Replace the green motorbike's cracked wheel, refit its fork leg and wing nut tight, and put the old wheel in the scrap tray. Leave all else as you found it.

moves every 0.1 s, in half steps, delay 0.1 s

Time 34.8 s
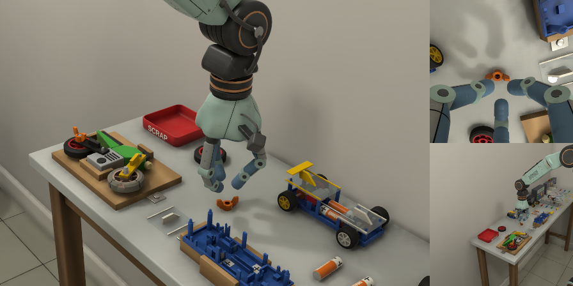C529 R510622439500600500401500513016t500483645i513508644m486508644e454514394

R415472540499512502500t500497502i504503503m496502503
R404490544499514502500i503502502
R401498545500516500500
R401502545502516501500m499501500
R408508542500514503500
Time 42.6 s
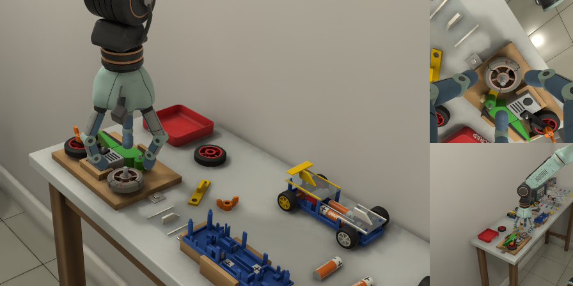C529 R473620447500600501410500544062t500461647i534519646m467519647e435503390

hold
hold
R500514500
R500526500
R500530500
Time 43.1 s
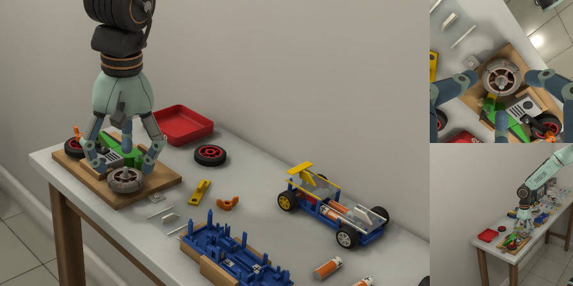C529 R472622447500600500410500544062t500461647i534519646m467519647e436503391

R501528498
R500524500
R500518500
R500510500
hold
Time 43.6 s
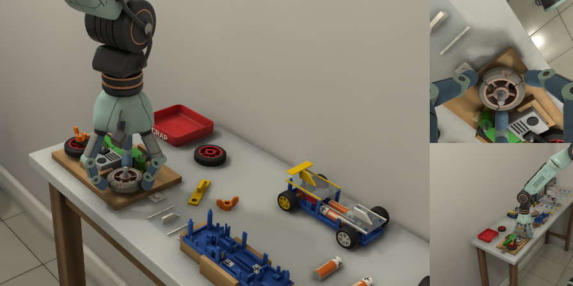C529 R472629447500600500410500544062t500461647i534519646m467519647e438506395

R500500500
hold
Rt500506500i496498500m505497500
hold
Rt500506500i496498500
Rt500502499i499500500m501499499
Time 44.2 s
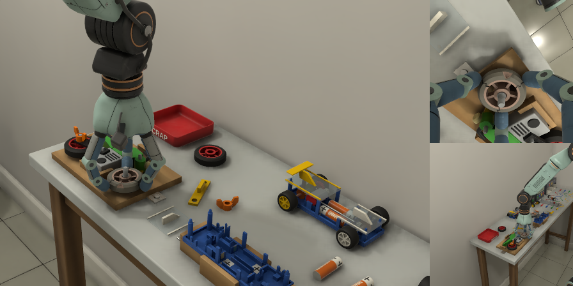C529 R472629447500600500410500544055t500465647i531518647m470518647e439506395

Rt500505498i495497498m506496498
Rt500508497i491494497m510494496
Rt500510497i489493496m512493496
Ri489493497
hold
hold
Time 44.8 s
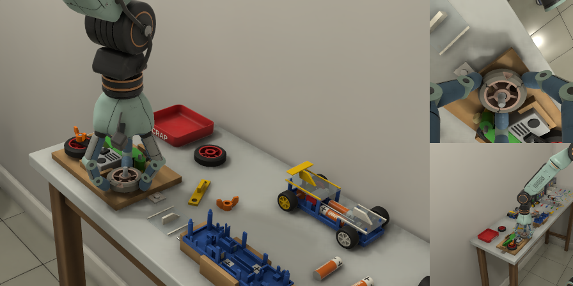C529 R472629447500600500410500544052t500466646i530518646m471517646e439506395

R500488500
R500472500
R500450500
R506436502
R536442509
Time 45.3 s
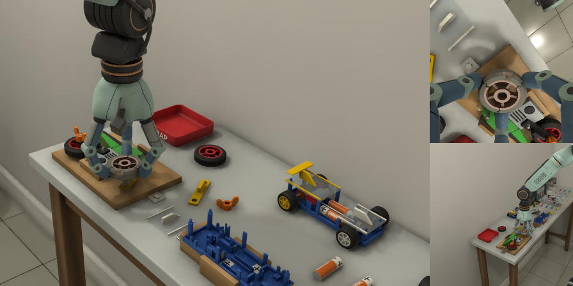C529 R473622447500600500410500544052t500466646i530518646m471517646e436504392

R568462515
R592482520
R598496521
R601502521
R601502521
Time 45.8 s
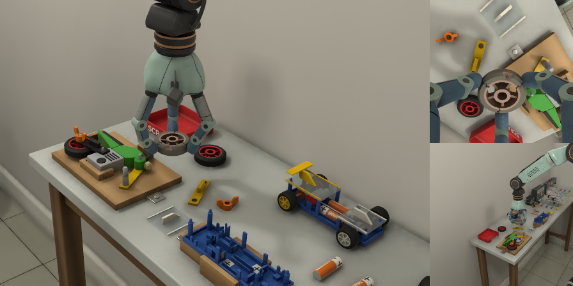C529 R493614451499600500410499544052t500466646i530518646m471517646e443508394

R600506523501502498500
R594516521
R573544515
R552570510
R525570506
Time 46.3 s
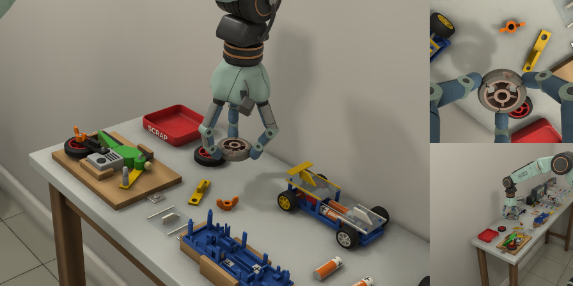C529 R517621457499600500411499545052t500466646i530517646m471517646e457523403

R509558501
R498542499
R497528500
R499514502
hold
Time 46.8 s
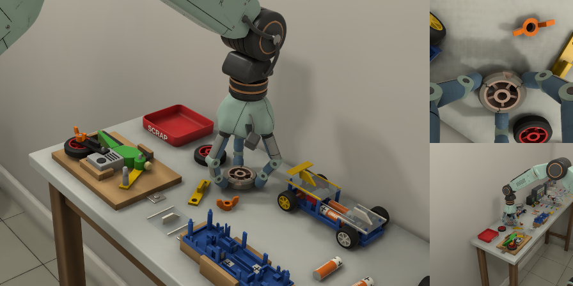C529 R519634457500600500411500545052t500466646i530517646m471517646e462530406

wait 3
Rt500505499i494497499m506496499
Rt500501500i499500500m501500500
Rt500498500i502501500m498501500
Rt500497500i503501500m497502500
Rt500497500
hold
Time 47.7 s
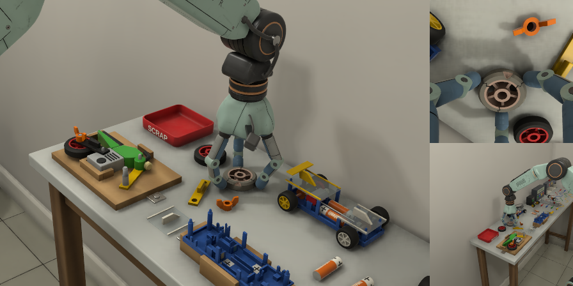C529 R519633457500600500411500545058t500463647i533519646m468519646e462530406

Rt500498500m499500500
hold
R500486500m499500500
R500462500
R496436505
R488416516500502500500
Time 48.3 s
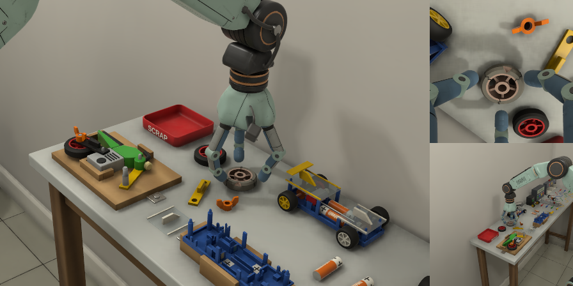C529 R519628457500600500411500545061t500461647i533519646m467519646e461528405

R475422538500504500500
R457452563499506502500
R451494575499506502500
R455534569500506500500
R469554547
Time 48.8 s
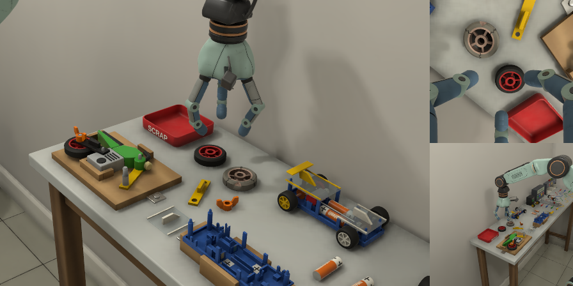C529 R509616472500600500413500549061t500461647i533519646m467519646e455526409

R485556521
R496542505
R500520500
hold
hold
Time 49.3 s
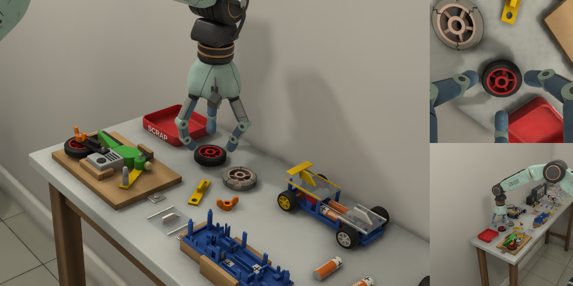C529 R507627476500600500413500550061t500461647i533519646m467519646e456531414

hold
R500504500
R500508497
R500510497
R500510500
R500510500
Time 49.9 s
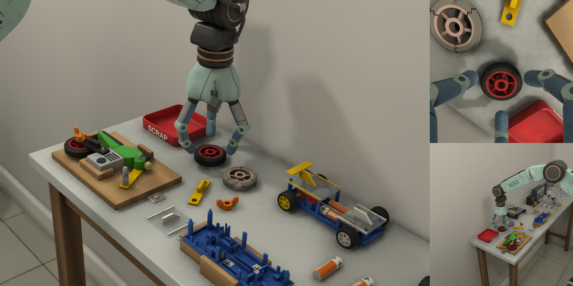C529 R506628475500600500413500550061t500461647i533519646m467519646e456531414

R500510500
R500510500
R500510500
R500510500
R500510500
